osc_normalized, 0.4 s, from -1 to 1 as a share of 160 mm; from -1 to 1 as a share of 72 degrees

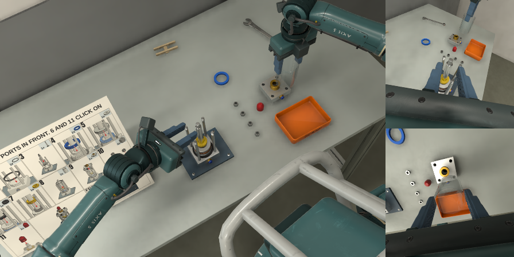R 534 -313 162, 1 1 -100, 1 -100 -1, 56. L 479 26 194, 30 -83 -47, -94 -35 0, 28. Base. Camera 43 138 1019, 46 -14 -88, -47 -88 -11

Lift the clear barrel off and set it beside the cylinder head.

[0.054, -0.407, -0.354, 0.000, 0.000, 0.000, 0.16, 0.000, 0.000, 0.000, 0.000, 0.000, 0.000, 0.49, 0.000, 0.000, 0.000]
